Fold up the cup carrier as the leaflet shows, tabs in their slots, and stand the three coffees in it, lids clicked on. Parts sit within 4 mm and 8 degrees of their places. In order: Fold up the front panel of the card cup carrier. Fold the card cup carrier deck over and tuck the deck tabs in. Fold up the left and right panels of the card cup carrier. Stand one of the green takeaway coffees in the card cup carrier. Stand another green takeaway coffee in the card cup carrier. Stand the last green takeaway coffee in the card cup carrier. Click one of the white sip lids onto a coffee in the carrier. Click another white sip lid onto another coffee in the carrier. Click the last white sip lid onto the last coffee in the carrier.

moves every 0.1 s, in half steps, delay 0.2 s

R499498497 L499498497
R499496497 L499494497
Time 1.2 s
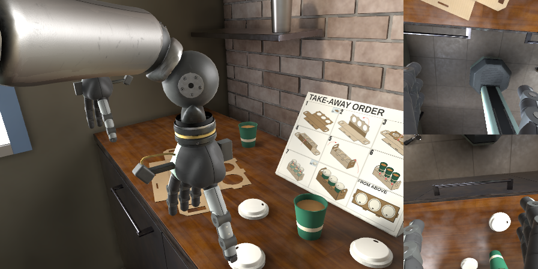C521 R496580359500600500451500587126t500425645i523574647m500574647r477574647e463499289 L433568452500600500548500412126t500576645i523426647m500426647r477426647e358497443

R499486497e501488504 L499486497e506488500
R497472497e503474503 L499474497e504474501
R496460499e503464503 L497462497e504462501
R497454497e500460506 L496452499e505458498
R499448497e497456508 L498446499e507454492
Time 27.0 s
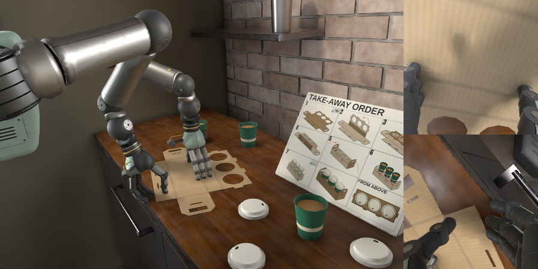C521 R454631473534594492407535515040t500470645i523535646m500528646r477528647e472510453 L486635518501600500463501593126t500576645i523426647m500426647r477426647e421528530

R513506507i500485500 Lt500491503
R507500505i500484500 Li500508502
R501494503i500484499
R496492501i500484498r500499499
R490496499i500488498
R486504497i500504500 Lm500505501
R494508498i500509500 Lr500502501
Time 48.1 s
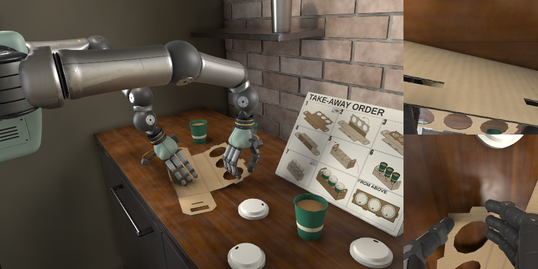C521 R524623486491599495412490454042t500468645i523528647m500528646r477528646e487526435 L474633509543590511463506593126t500578644i523423645m500426646r477426646e405525551

R460480492t500519495e508472484 Lt500480507
R460482492 Li500525507
R457486491 Lt500479507
R455490490t500517496e505478487 Li500526508
R453494490t500516496e500476494
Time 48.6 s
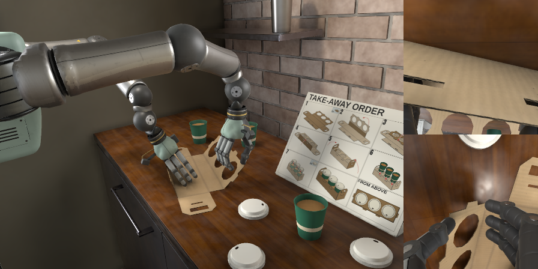C521 R519615484491600495412490454040t500470645i523528647m500528646r477528646e491517427 L474633509543590510464506593126t500577644i523424645m500426646r477426646e405525551

R453500490t500515497e501488492 Lt500479507i500527508
R453506488t500511498e503502491 Li500528508
R456508486t500506500 Lt500479506
R460510486t500500502 Li500529507
R460510486t500494503 Lt500478506
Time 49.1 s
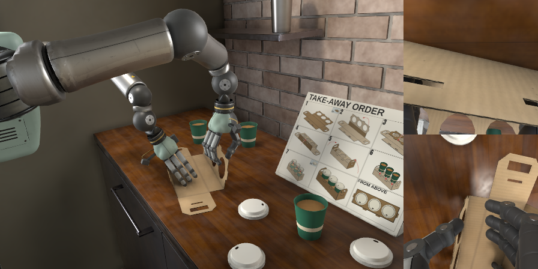C521 R509609483491600496412490454027t500483641i523528647m500528646r477528646e493511421 L474633510543590511464506593126t500577645i523423646m500426646r477426646e405525551

R465508485t500490504 Li500530507
R469508487t500487505e499488496 Lt500478507i500530507
R478510490t500486505e496486505 Li500531507
Rt500485504
R507508498t500484504 Lt500477507i500531507
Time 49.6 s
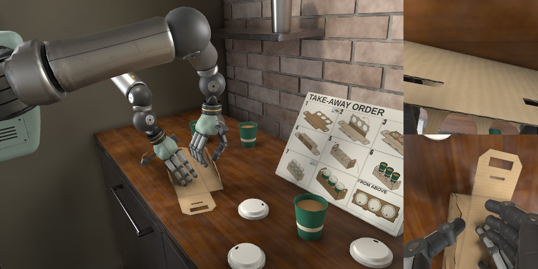C521 R499609481490599495412489453028t500483642i523528647m500528646r477528646e494509417 L474633510543590511463506593126t500577644i523424646m500426646r477426646e405525551

R527504501t500483504 L497530501i500531507
R542506507t500482504 Lt500476507i500532507
R550512509t500483503
R552520510t500485503
R548526513 Li500532507
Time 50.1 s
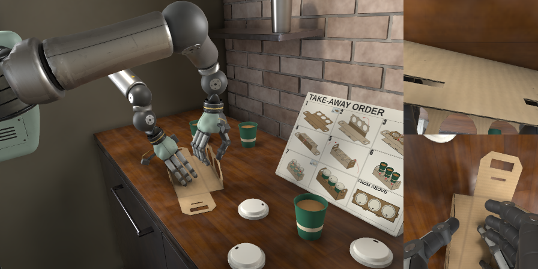C521 R503608481490599495412489453037t500474644i523528647m500528646r477528646e493508419 L474633509543590510464507593126t500577644i523424646m500426646r477426646e405525551

R553524519500508500500t500497501 Lt500475507
R561516530501520496500t500502500 Li500533507
R558508529503528492500t500509498
R541504523503528491500t500510498 Lt500475507
R522502510503522492500t500509498 Li500533507
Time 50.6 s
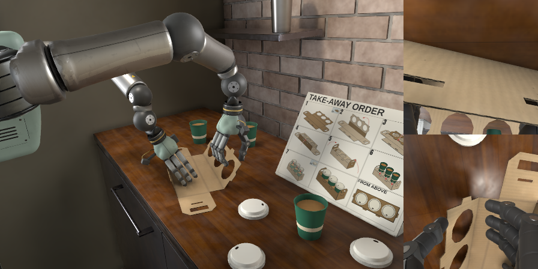C521 R518612486490599496409489460051t500459647i523528647m500528646r477528646e490513428 L474633509543590510463507593126t500577645i523425646m500426646r477426646e405525551

R509500503 Li500534507
Lt500475507
Rt500502500
Lt500474507i500534507
hold
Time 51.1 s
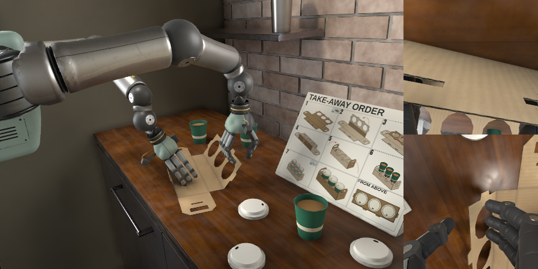C521 R523613489494600499404494474041t500470645i523528647m500528646r477528646e489516431 L474633509543590510463507593126t500576645i523425646m500426646r477426646e405525551

R498502499 Li500535507
R488508498
R484518497500502500500t500502500i500498500m500499500r500498500
R499532497504504501500t500505500i500495500m500496500r500495500
R512540502508506503500t500505500 Li500536507
R496530499508506503500t500505500i500495500m500496500r500495500
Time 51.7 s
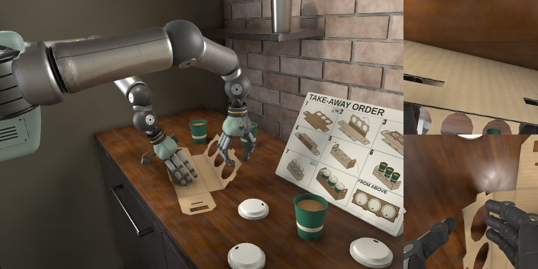C521 R521615489495600499403494475039t500471645i523527647m500528646r477527646e490516429 L474633509543590510463507593126t500576645i523425646m500426646r477426646e405525551

R473512492508502503500t500505500i500495500m500496500r500495500
R464494489510500501500t500505500i500495500m500496500r500495500
R465482492510500501500t500505500i500495500m500496500r500495500 Lt500474506
R465480492509500503500t500501500i500495500m500496500r500495500 Li500536507
R467484492509500503500t500499500i500495500m500496500r500495500
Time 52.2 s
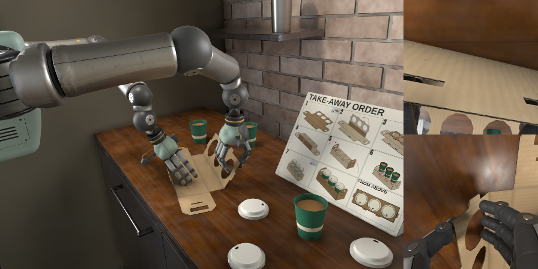C521 R517619487493599507403495478026t500478645i523520647m500521646r477520646e494519420 L474633509543590510463507593126t500576645i523425646m500426646r477426646e405525551

R470488494509500503500i500495500m500496501r500495500
R474494495508500503500i500495500m500496501r500495500e508496467
R480498495508500503500i500495500m500496500r500495500e506496470 Lt500475506
R486502497508500501500i500495500m500494500r500495500 Lt500476506i500536507
R488506498506500496500i500495500m500494500r500495500
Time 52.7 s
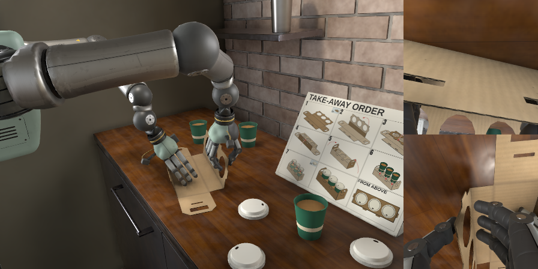C521 R509615485491598516403495477022t500477645i523513647m500516647r477513647e497517408 L474633509543590511463506593126t500574645i523426646m500426646r477426646e405525551

R490504499503502491500i500495500m500495500r500495500 Lt500477506
Ri500495500m500494500r500495500
Ri500496500m500494500r500496500 Li500536507
Ri500499500m500497500r500499500 Lt500478506
Rt500506499i500499499m500499499r500499499
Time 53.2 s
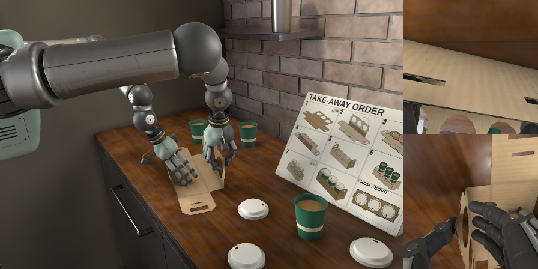C521 R506615485495598520402500478015t500476645i523506647m500509647r477506647e498517403 L474633509543590510463507593126t500574645i523426647m500426646r477426646e405525551

Rt500511497i500496498m500497498r500497498 Lt500478507
Rt500516494i500493497m500495497r500494497
Rt500515494i500494497m500495497r500494497 Lt500479507i500535507
Rt500512495i500494498m500494498r500494498
Rr500494498 Li500534507
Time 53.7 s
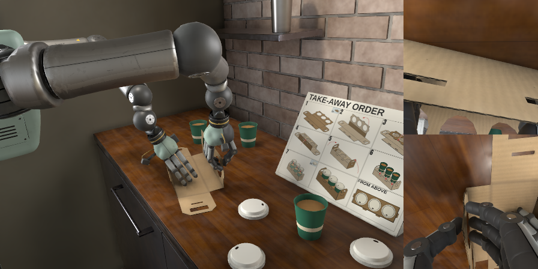C521 R507615485495598520402500478000t500485643i523501645m500503645r477502645e498517403 L474633509543590510464507593126t500575646i523427647m500426646r477426646e405525551

Lt500480506
R499502502t500509497i500495498
Rm500495498 Lt500481505
Li500533506
R501500503t500510496r500494498 Lt500482505
Lt500482505i500532506
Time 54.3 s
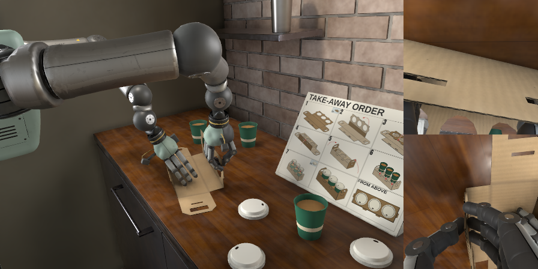C521 R506615485495598520402500478000t500486643i523499644m500502645r477500645e498517403 L474633509543590510464507593126t500575646i523427647m500426646r477426646e405525551

hold
R495496502501500496500 Lt500483505
R487488500503500491500 Li500531506
R483482500505500487500
R481482500505500487500 Lt500483505i500530506
R477482498504500489500
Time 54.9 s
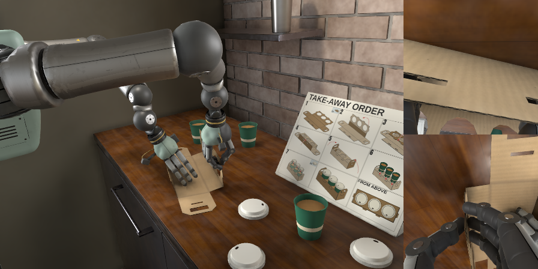C521 R505614484500598521403504478000t500487643i523499644m500502645r477500646e498516401 L474633509543590510464507593126t500575645i523428647m500426646r477426646e405525551

R475482498502500488500
R471484498503500484500t500511496i500497499m500494498r500493496 Lt500484505i500529506
R465486496504500482500
R462488495504500482500
R459490496505500480500r500491496 Li500528506
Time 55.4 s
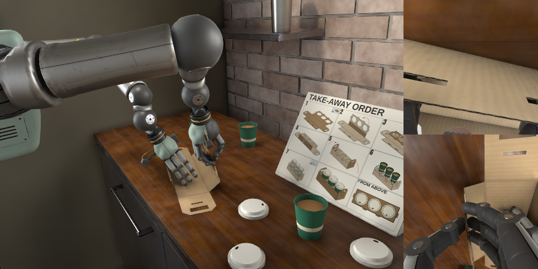C521 R499610483513596525404518478000t500487643i523498644m500502645r477501646e498514398 L474633509543590510464507593126t500575645i523428647m500426646r477426646e405525551

R455496495504500478500e496490522
R451500493504500476500e494486534 Li500527506
R453502494504500476500e495494538
R461504497505500480500e495500538 Lt500485505
R478504501502500488500 Li500526505
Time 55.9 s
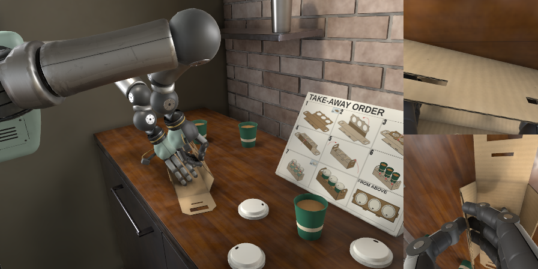C521 R488609480531591529410538479000t500487643i523498645m500502646r477501646e497511401 L474633509543590510464507593126t500575645i523428647m500426646r477426646e405525552

R499502504
R513502507t500512495i500497499m500493496r500490494
R520506509t500511496m500493497r500490495 Li500525506
R524502509498500512500t500505498i500499500m500497499r500495498 Li500525506
R531494509494498528500t500499500i500500499m500501500r500501500
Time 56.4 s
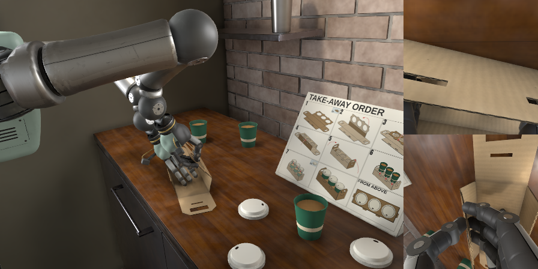C521 R486609480538587530413545480000t500487643i523498645m500502645r477500646e497511406 L474633509543590510464507593126t500576645i523428647m500426646r477426646e405525551

R535490510492498535500i500501500 Lt500486505i500524506
R536494511492498535500t500499500m500501500r500501500
R540498512492500533500t500499500i500501500m500501500r500501500
R546502514493500531500t500499500i500502500m500502500r500502500
R550508514493500531500t500494500i500507500m500506500r500506500 L492520506i500523506
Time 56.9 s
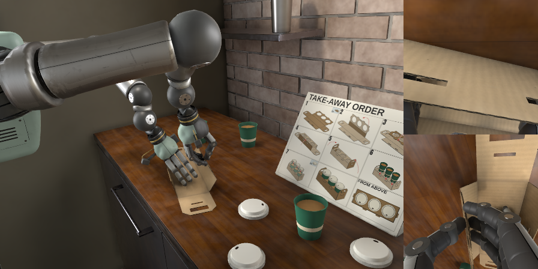C521 R494608482514596524405520477000t500485644i523500645m500503646r477502646e498512398 L474633509543590510464507593126t500575645i523428647m500426646r477426646e405525551

R548512513494500530500t500488501i500517501m500513501r500513500 L488500509t500487504
R535508508496496522500t500485501i500522501m500517501r500518500 L480476510t500488504i500522506
R513504500499492508500t500485501i500520501m500518501r500519500 L468452512t500493502i500517504e479460518
R498498493501482496500t500488501i500515501m500514500r500515500 L459430515503504499500t500506498i500498500
R496494488501470492500t500493500m500509500 L453424519502508501500t500510496i500483495m500501500
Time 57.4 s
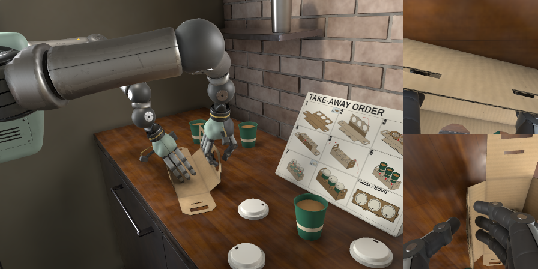C521 R506611485489598519403494475025t500474644i523517646m500516647r477516646e498515402 L472630511542590510463507593121t500565649i523445652m500426646r477426646e403524553

R498496489499464491500t500498500r500505500 L457442531502520505500t500514495i500477493m500497499r500497499
R503498492499462491500 L467464545504538512500t500513493i500478491m500494496r500494496
R505498493501462492500t500502500 L476488555507552515500t500513492i500482491m500490494r500490494
R505496493501464492500t500503500 L483500560507560517500t500510494r500492495e457480521
R506498489499464491500t500503500e495484513 L484504558508562518500
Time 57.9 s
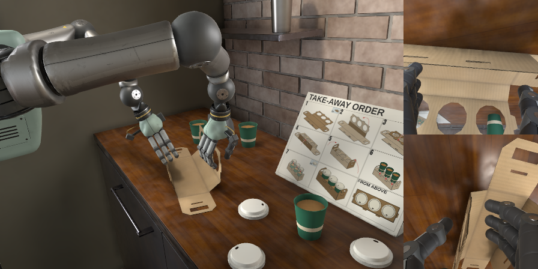C521 R506610483491598516415501447044t500466645i523528647m500527647r477528646e497512403 L461615519539592503484503599126t500577644i523425646m500423645r477423645e390511562

R506500489499462491500t500503500e495482515 L484504558509564516500e480498510
R506500489500462494500 L482504555509564516500e489508507
R507500492500460494500t500502500 L482506555508564518500
R508500494501460492500 L484506558508564518500
R509502493501462492500 L486506557508562518500e520502490
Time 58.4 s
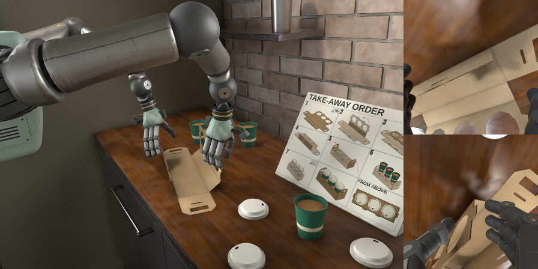C521 R509610481492599513440506421041t500469645i523528647m500528647r477528646e497508404 L457617535522597492542498591126t500586639i523416640m500416641r477416641e381508566

R506500494499472496500 L484506556509562516500e524520492
R501500496499488497500 L483506553509564516500e530518487
L483508553509562516500e536516483
L484516550509558516500e535528485
L489532536508546513500e535534485
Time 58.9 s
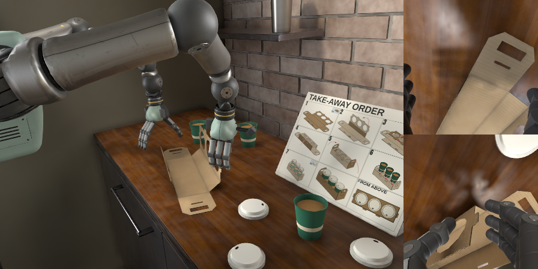C521 R510610480494599512461508408040t500470645i523528647m500528647r477528646e496506405 L452619551502600492586503551126t500586639i523416640m500416641r477416641e385509564

L490554522506530508500
L494560511503516503500
L497554503
L498542499e510542497
L498534499e507542498
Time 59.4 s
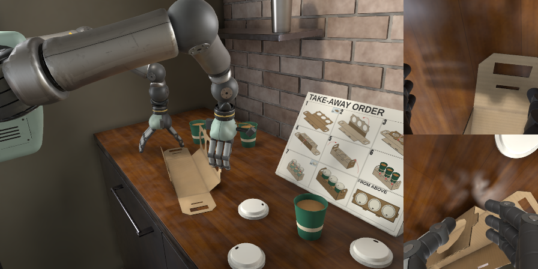C521 R510610480494599512461508409040t500470645i523528647m500528647r477528646e496506405 L450631558491600497597509523126t500586639i523416640m500416641r477416641e392517561

L498522499e509528499
hold
Lt500498501
Lt500496502
hold
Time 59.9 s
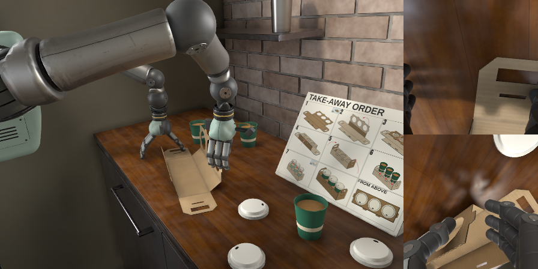C521 R510610479494599512460509409040t500470645i523528647m500528647r477528646e496506405 L450636558495600498597505523126t500588637i523416640m500416641r477416641e392523562

R492494497500498500500 Lt500496503
R480488495503496499500 L496512499
R469488493508498496500 Lt500496503
R462494488513500492500
R454500486519502488500 Lt500496503
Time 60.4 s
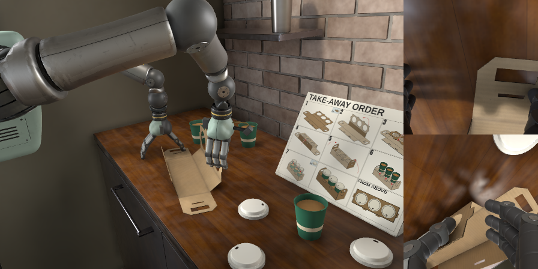C521 R508609479495599513462510408040t500470645i523528647m500528647r477528646e496505404 L451636558496600499597504523126t500587638i523416640m500416641r477416641e391523562

R450504484522502485500
R448508486522502485500 Lt500496503
R448514486524502485500 Lt500496502
R452520487524502485500 Lt500496502
R455524488522500485500e500532458 Lt500496502
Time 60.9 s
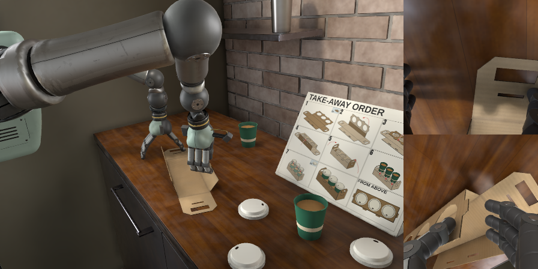C521 R495609476508595532463532413040t500470645i523528647m500528647r477528646e497507388 L451635558496600499597504523126t500586639i523416640m500416641r477416641e391523563

R461526490522500485500e499536461
R464530489524500487500e497550454
R467530490519500490500t500501500e496562456
R471530492e499550478 Lt500495502
R477528494e501530496
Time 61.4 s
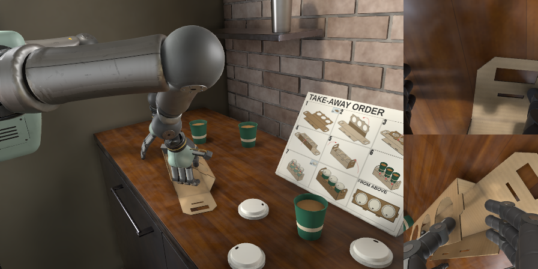C521 R485616473520584551468555423040t500470645i523528647m500528647r477528646e497517375 L451636558496600499597504523126t500586639i523416640m500416641r477416641e391523562

R480526497e499524504
R484526498e504518506 Lt500495503
R488522498e502514505
R494518498t500502499 L491500497
R494516498 L487482495499498510500t500494504
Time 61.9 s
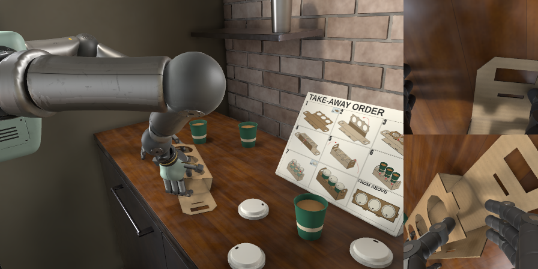C521 R479623471521582553469557424041t500470645i523528647m500528647r477528646e497526373 L451636558496600499597504523126t500586638i523416640m500416641r477416641e391523563

R496510501 L487460495497496509500
R494504498t500502500 L491436497t500497502
L494418494t500502499
L497408490
L513422469501500496500t500505497i500499499m500499499r500499499
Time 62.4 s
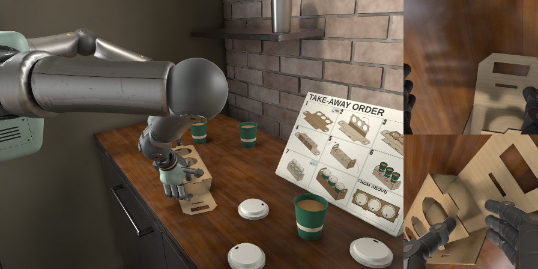C521 R479626471521582553469557424040t500470645i523528647m500528647r477528646e497529373 L449626558492600497596508525126t500581641i523416640m500416641r477416641e390518563

R500500500 L533450437503500492500
L549476411504500489500
L556492403505500487500i500499500
L555502401503500486500e551504465
Rt500501500 L555502399503500486500
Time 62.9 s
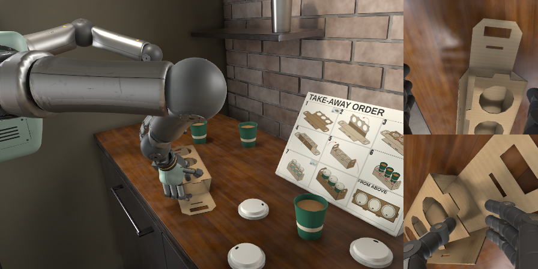C521 R478626471521582553469557424039t500471645i523528647m500528647r477528646e497529373 L457611543499600500597501525126t500586639i523416640m500415640r477415640e391510561

L552502402503500486500
L552502402503500484500
L542502419503500486500
Rt500501500 L532502439501500490500
L517502466
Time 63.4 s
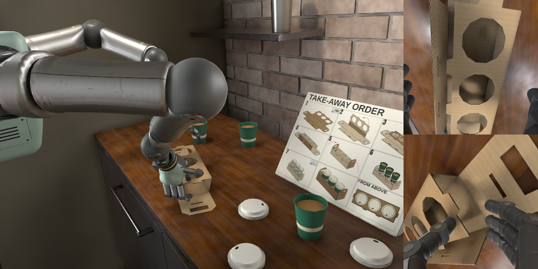C521 R479626471521582553469557424039t500471645i523528647m500528647r477528646e497529373 L473612517512599503596488525126t500586638i523415640m500415640r477415640e405512551

Rt500501500 L505500487
L498498499
hold
hold
hold
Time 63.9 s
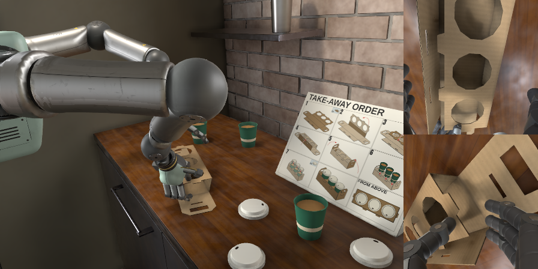C521 R479626471521582553469557424040t500470645i523528647m500528647r477528646e497529373 L477613510515599504596485525126t500586638i523415640m500415640r477415640e410513546

L493522502501502498500t500498501i500502502m500501501r500500501
L489548502501504498500i500501500m500499500r500499499
L489560502t500493504i500503502m500503501r500502501
L491560501t500497502i500503502m500502502r500503502e509530493
L496554501t500495503i500506504m500506504r500506504e510532491
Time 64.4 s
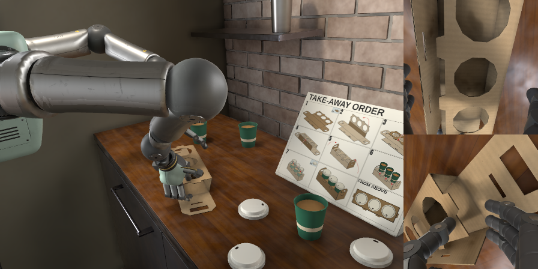C521 R479626471521582553469557424040t500470645i523528647m500528647r477528646e497529373 L475619510515599503596484523126t500585639i523416641m500415640r477415640e409516547

L498544499501502498500t500494504i500509505m500508505r500508505e506530494
R496498501 L498524499t500490504i500511504m500511505r500511505
R496496501 Lt500499500i500499499m500512503r500511503
R494494500 Li500499500m500499500r500499500
L496498501501500498500t500494503i500501501m500498500r500498500
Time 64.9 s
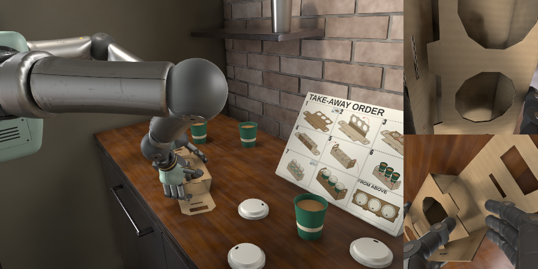C521 R478626471521582553469557424040t500470645i523528647m500528647r477528646e497529373 L476630510516599504596483523126t500579643i523426646m500425645r477425645e411523546

R496496501 L500496500t500487505i500507503m500501501r500500501
R494496500 L500494500t500484506i500509503m500508503r500506502
R494496500 L500496500501500498500
R494496500 Lt500484505i500512503m500511503r500511503
L497498501501500498500i500511502m500510502
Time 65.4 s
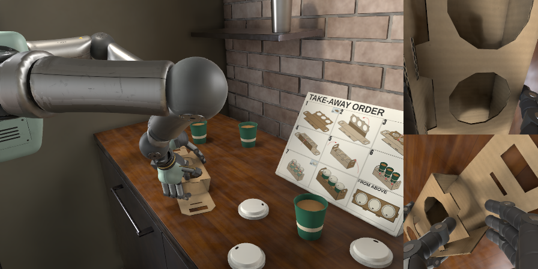C521 R478625471521582553469557424039t500471645i523528647m500528647r477528646e497528373 L476630511517598504596482523124t500571646i523430647m500429647r477428647e411523546

R494498500 L497498501t500488503i500509502
L499498502499500497500t500488502m500508501
R494500500t500500499 L502498501499500497500t500487502i500507501
Lt500488502
Rt500499500 Lr500504501
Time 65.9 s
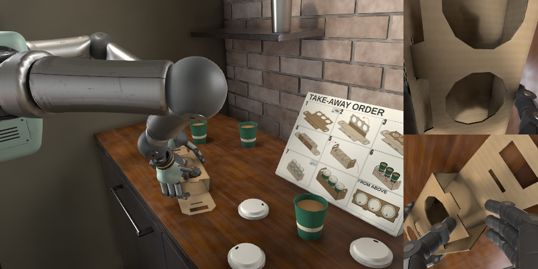C521 R477624471521582553469557424039t500471645i523528647m500528647r477528646e497528373 L476629511520598504595480523114t500567647i523434648m500435648r477434648e410523546

R498502499
R498504499 L496498501t500490502i500505501m500505501
R498504499 Lt500492502m500504501r500502501
R498506499 Lt500495502i500503501m500502501r500501501
R498508499 Lt500496501i500502501m500501501r500499500
